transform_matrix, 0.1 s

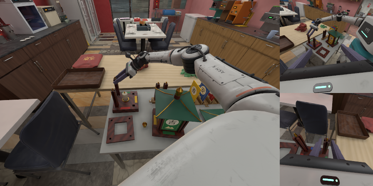R 698 -190 184, 37 69 -62, 88 -47 0, 40. L 415 236 436, 5 -90 -44, -94 -20 29, 128. Base. Head -32 45. Camera 139 -43 609, 60 -37 -71, -53 -85 0
right matrix: 0.288 0.883 0.370 0.698 0.545 -0.469 0.695 -0.190 0.787 0.001 -0.617 0.184; gripper: 0.040
left matrix: 0.347 -0.936 0.054 0.415 -0.393 -0.197 -0.898 0.236 0.852 0.290 -0.436 0.436; gripper: 0.128
base: 0.000 0.000 0.000
head: -0.557 0.787

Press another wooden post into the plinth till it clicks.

right matrix: 0.289 0.884 0.369 0.686 0.547 -0.468 0.694 -0.212 0.786 0.001 -0.618 0.200
head: -0.554 0.787
